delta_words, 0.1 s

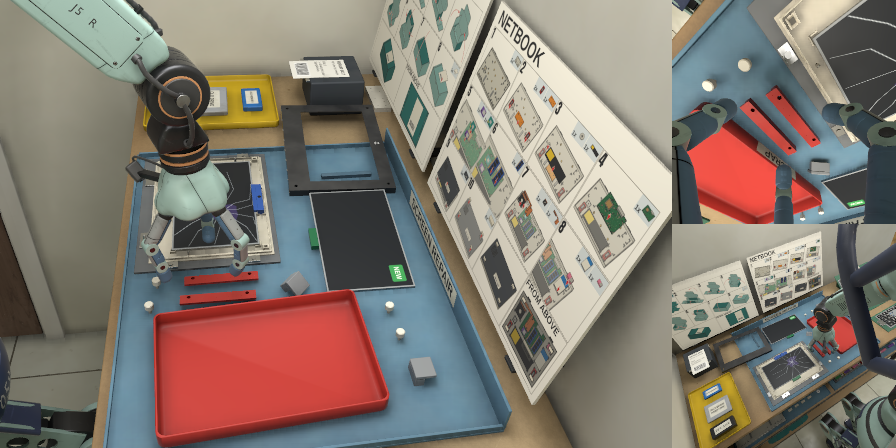R -146 600 638, 9 99 -5, 83 -4 56, 87, tips 0 -57 147, 42 24 147, -42 24 147. Base. Camera 662, 4 64 77, 100 -6 0

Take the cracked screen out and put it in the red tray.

R left 10 away 23 ccw 21 tipleft 1 close 19t500509500i490494492m511494492 B500500500
